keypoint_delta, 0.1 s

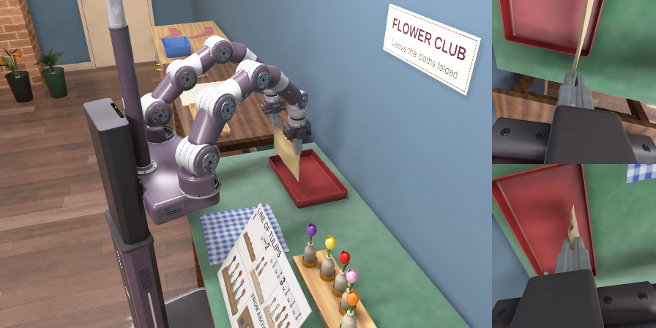R 174 858 1451, 4 100 6, -96 5 -28, 3. L 102 862 1682, 9 99 5, -96 10 -27, 3. Base. Camera 1074, -2 53 85, 100 3 0

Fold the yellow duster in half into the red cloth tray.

R550503497520496510511500508 L544503501519500510527493512
